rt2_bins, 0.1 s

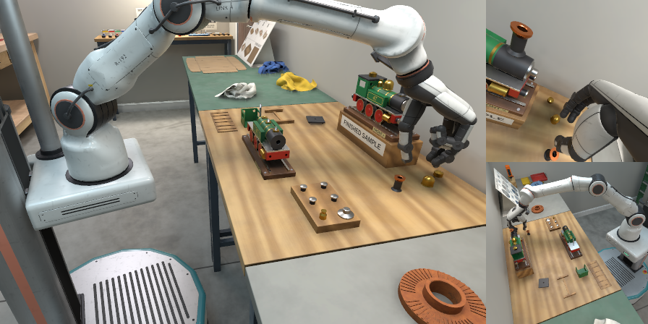R 738 -443 932, -4 -1 -100, 89 -46 -3, 40, tips 21 36 176, 33 97 178, 9 97 178, -14 57 94, -30 56 84. Base. Camera 89 -829 1260, 39 79 -48, 90 -44 1

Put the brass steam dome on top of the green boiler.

0 136 125 122 128 126 126 180 128 128 128 128 128 128 128 128 128 128 128 128 128 128 128 128 128 128
